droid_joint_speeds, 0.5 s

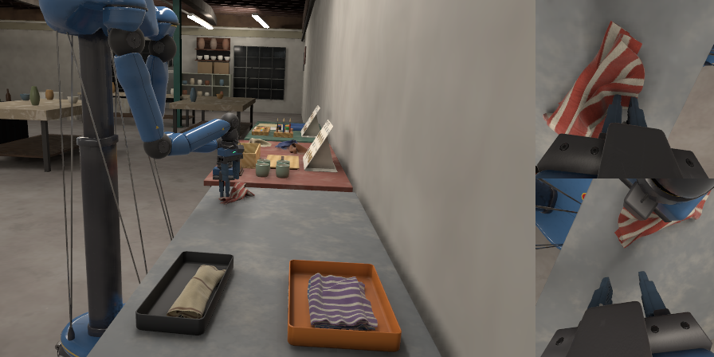R joints -43 10 99 0 -106 -92, 391 75 927, 4 3 -100, 71 71 5, 44. L joints -2 -14 105 0 -89 -90, 349 206 815, 2 0 -100, -100 4 -2, 14. Torso joints 767. Base. Camera 612 -1744 1342, -4 97 -22, 100 5 4

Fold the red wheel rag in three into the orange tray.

[0.00, 0.00, 0.00, 0.00, 0.00, 0.00, 0.53, 0.02, -0.13, 0.10, 0.00, 0.03, -0.02, 0.87, 0.000, 0.000, 0.000, 0.000]
